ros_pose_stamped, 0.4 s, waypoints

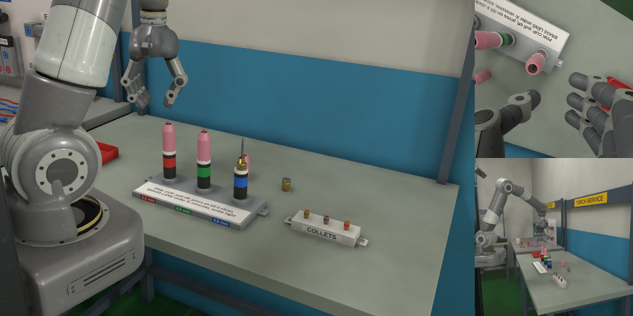R 472 257 224, -1 2 -100, -58 81 2, 36, tips 0 -31 176, 30 28 178, 0 28 178, -30 28 178. Camera -243 -601 570, 70 58 -41, 65 -76 3
pose: {position: {x: 0.4720, y: 0.2566, z: 0.2244}, orientation: {x: 0.306, y: -0.952, z: -0.008, w: 0.000}}
gripper: {position: 0.0357}
thumb: {thumb_x: 0.0000, thumb_y: -0.0307, thumb_z: 0.1761}
index: {index_x: 0.0303, index_y: 0.0284, index_z: 0.1777}
middle: {middle_x: 0.0000, middle_y: 0.0283, middle_z: 0.1783}
ring: {ring_x: -0.0303, ring_y: 0.0285, ring_z: 0.1781}

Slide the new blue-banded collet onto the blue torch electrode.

pose: {position: {x: 0.4955, y: 0.1451, z: 0.2270}, orientation: {x: 0.007, y: -1.000, z: -0.005, w: 0.002}}
gripper: {position: 0.0352}
thumb: {thumb_x: 0.0000, thumb_y: -0.0303, thumb_z: 0.1759}
index: {index_x: 0.0303, index_y: 0.0287, index_z: 0.1778}
middle: {middle_x: 0.0000, middle_y: 0.0277, middle_z: 0.1783}
ring: {ring_x: -0.0303, ring_y: 0.0282, ring_z: 0.1782}
